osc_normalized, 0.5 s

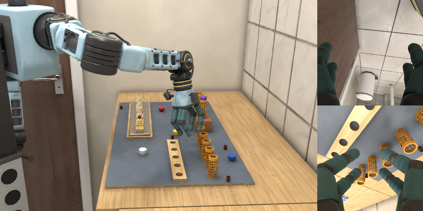R 299 -559 1016, -1 -23 -97, 100 -8 1, 30, tips 19 -23 131, 19 23 131, -19 23 131, -19 -23 131. L 73 337 585, -11 29 -95, -68 -72 -14, 112, tips 19 66 131, 19 -66 131, -19 -66 131, -19 66 131. Base. Camera -516 -1171 1463, 69 64 -34, 68 -74 0

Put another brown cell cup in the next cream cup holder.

[-0.078, -0.678, -0.025, 0.060, 0.005, 0.467, 0.45, 0.000, 0.000, 0.000, 0.000, 0.000, 0.000, 0.000, 0.000, 0.000, 0.000, 0.000, 0.000, 0.000, 0.000, 0.000, 0.000, 0.000, 0.000, -1.00, 0.000, 0.000, 0.000, 0.000, 0.000, 0.000, 0.000, 0.000, 0.000, 0.000, 0.000, 0.000, 0.000, 0.000, 0.000]
